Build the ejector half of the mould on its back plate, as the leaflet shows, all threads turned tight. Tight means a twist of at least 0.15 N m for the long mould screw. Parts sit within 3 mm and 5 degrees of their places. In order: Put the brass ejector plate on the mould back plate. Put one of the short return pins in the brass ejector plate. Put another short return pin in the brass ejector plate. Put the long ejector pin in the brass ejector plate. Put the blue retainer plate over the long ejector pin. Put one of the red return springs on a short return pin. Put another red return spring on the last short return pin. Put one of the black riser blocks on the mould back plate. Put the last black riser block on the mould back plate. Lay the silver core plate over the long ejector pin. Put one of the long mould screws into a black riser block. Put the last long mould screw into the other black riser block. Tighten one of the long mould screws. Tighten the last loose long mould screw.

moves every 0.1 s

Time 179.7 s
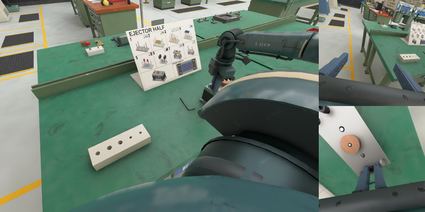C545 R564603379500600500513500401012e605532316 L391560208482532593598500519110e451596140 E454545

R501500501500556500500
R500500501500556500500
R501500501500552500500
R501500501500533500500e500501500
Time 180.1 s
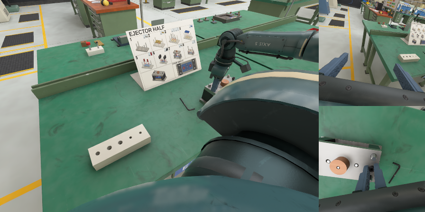C545 R564603379500600500441500420012e605532316 L391560208482532593598500519110e451596141 E454545

hold
R500500500500502500500
hold
hold
R501500500500500500510
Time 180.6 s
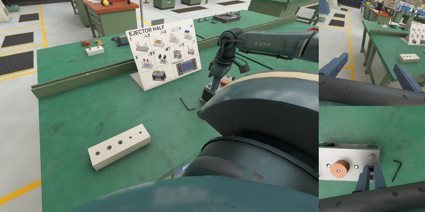C545 R564602379500600500437500423012e605532316 L391560208482532593598500519110e451596140 E454545

R501500500500500500505
hold
hold
R499500500500496500500
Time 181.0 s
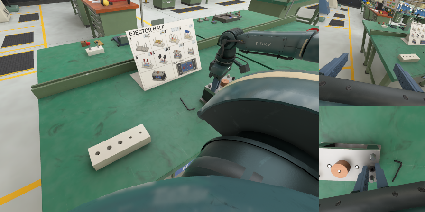C545 R565602379500600500437500423017e605532316 L391560208482532593598500519110e451596140 E454545

R499500500500476500500
R500500500500456500500
R500500500500446500500e501502499
R500500500500444500500
